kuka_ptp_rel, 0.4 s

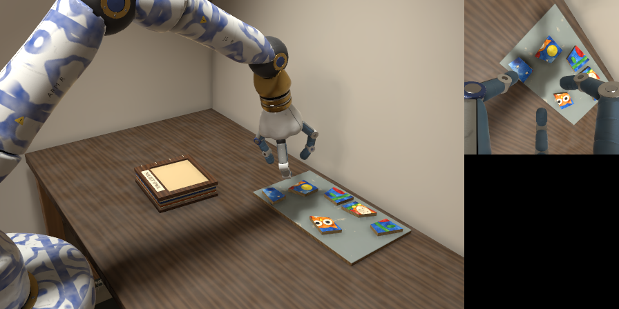R joints -6 39 -4 80 3 44 74, 670 31 110, 28 0 -96, 29 -95 8, 64, tips 0 -46 146, 32 18 138, -32 18 138. Torso joints 533. Base. Camera 67 -632 596, 50 73 -46, 83 -56 1

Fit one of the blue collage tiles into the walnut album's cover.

PTP_REL {A1 1.24, A2 5.03, A3 3.80, A4 -6.74, A5 -2.78, A6 8.03, A7 -12.47}
GRIP(56.1)
SET_thumb({thumb_x 0.0, thumb_y 3.7, thumb_z -4.3})
SET_index({index_x -1.8, index_y -0.4, index_z -1.9})
SET_middle({middle_x 1.9, middle_y -0.4, middle_z -1.9})
